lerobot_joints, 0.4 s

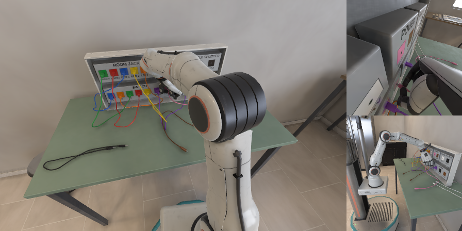R joints -18 18 89 -54 72 103, 714 110 88, 36 24 -90, 16 -97 -20, 0, tips 26 53 155, 26 78 157, 9 64 88, -15 61 79, -32 59 72. Torso joints 312. Base. Camera 23 149 583, 71 -7 -70, -10 -100 0
{"j1.pos": -18.5, "j2.pos": 17.8, "j3.pos": 89.5, "j4.pos": -53.8, "j5.pos": 72.3, "j6.pos": 102.7, "grip.pos": 0, "thumb_x.pos": 25.9, "thumb_y.pos": 52.7, "thumb_z.pos": 155.2, "index_x.pos": 26.2, "index_y.pos": 77.8, "index_z.pos": 156.8, "middle_x.pos": 8.9, "middle_y.pos": 64.1, "middle_z.pos": 88.2, "ring_x.pos": -14.9, "ring_y.pos": 61.2, "ring_z.pos": 78.8, "little_x.pos": -31.9, "little_y.pos": 59.5, "little_z.pos": 71.9, "t1.pos": 312.5, "forward.pos": 0.0, "left.pos": 0.0, "turn_left.pos": 0.0}

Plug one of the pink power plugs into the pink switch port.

{"j1.pos": -18.4, "j2.pos": 17.9, "j3.pos": 89.0, "j4.pos": -53.8, "j5.pos": 72.8, "j6.pos": 102.2, "grip.pos": 0, "thumb_x.pos": 29.8, "thumb_y.pos": 79.0, "thumb_z.pos": 140.7, "index_x.pos": 32.0, "index_y.pos": 52.2, "index_z.pos": 138.3, "middle_x.pos": 8.8, "middle_y.pos": 64.1, "middle_z.pos": 88.4, "ring_x.pos": -15.1, "ring_y.pos": 61.2, "ring_z.pos": 78.4, "little_x.pos": -31.2, "little_y.pos": 59.4, "little_z.pos": 72.3, "t1.pos": 312.6, "forward.pos": 0.0, "left.pos": 0.0, "turn_left.pos": 0.0}
